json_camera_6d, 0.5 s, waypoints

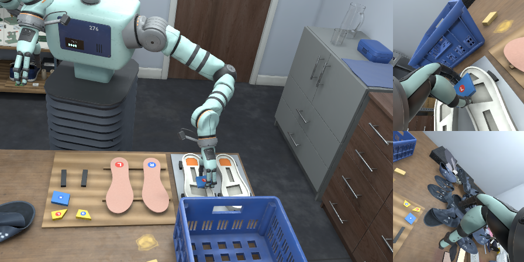R -442 -156 1043, -16 80 58, -10 57 -81, 81, tips 13 -10 103, 18 89 104, 3 90 105. L 26 162 1300, -16 80 58, -40 -59 70, 41, tips 13 -12 104, 17 -65 105, 3 -66 105. Base. Camera 961, 16 -80 -58
{"right": {"position": [-0.442, -0.156, 1.043], "rotation": [0.983, 0.182, 0.013, -0.096, 0.573, -0.814], "gripper": 0.081, "thumb": [0.013, -0.010, 0.103], "index": [0.018, 0.089, 0.104], "middle": [0.003, 0.090, 0.105]}, "left": {"position": [0.026, 0.162, 1.300], "rotation": [-0.904, 0.116, -0.412, -0.396, -0.591, 0.702], "gripper": 0.041, "thumb": [0.013, -0.012, 0.104], "index": [0.017, -0.065, 0.105], "middle": [0.003, -0.066, 0.105]}, "base": [0.000, 0.000, 0.000]}

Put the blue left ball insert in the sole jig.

{"right": {"position": [-0.443, -0.156, 1.043], "rotation": [0.983, 0.185, 0.016, -0.095, 0.574, -0.814], "gripper": 0.081, "thumb": [0.013, -0.010, 0.103], "index": [0.018, 0.089, 0.104], "middle": [0.003, 0.090, 0.105]}, "left": {"position": [0.130, 0.172, 1.333], "rotation": [-0.908, 0.119, -0.401, -0.389, -0.590, 0.707], "gripper": 0.027, "thumb": [0.012, -0.018, 0.104], "index": [0.018, -0.061, 0.105], "middle": [0.004, -0.065, 0.105]}, "base": [0.000, 0.000, 0.000]}
